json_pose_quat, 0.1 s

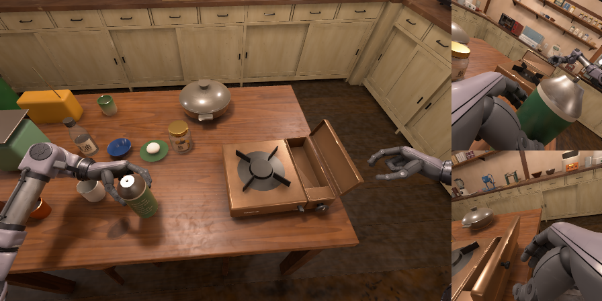R 686 -323 872, -18 73 -66, 97 23 -1, 35, tips 15 22 124, 23 72 125, 5 72 125, -11 40 66, -27 38 59. L 450 333 857, -47 -79 -40, -86 52 -1, 59, tips 14 -11 125, 24 -85 125, 5 -84 125, -12 -43 56, -28 -40 51. Base. Head 14 52. Camera 233 19 1406, 60 15 -78, 25 -97 0
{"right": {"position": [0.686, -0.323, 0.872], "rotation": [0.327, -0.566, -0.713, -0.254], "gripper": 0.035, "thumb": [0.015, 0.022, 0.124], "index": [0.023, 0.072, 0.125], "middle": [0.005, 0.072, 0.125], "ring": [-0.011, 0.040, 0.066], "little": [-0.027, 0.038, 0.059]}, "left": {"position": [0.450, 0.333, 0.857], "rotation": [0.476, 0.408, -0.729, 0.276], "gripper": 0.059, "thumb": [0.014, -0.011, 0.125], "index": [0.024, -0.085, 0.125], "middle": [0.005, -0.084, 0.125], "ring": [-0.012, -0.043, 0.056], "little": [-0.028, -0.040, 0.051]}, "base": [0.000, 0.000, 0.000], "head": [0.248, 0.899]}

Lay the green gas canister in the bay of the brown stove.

{"right": {"gripper": 0.036, "index": [0.023, 0.073, 0.125], "middle": [0.005, 0.071, 0.125], "little": [-0.027, 0.038, 0.060]}, "left": {"position": [0.486, 0.314, 0.860], "rotation": [0.426, 0.404, -0.770, 0.251], "gripper": 0.044, "thumb": [0.020, -0.052, 0.113], "index": [0.022, -0.063, 0.122], "middle": [0.005, -0.064, 0.121], "ring": [-0.012, -0.043, 0.055]}, "head": [0.250, 0.899]}
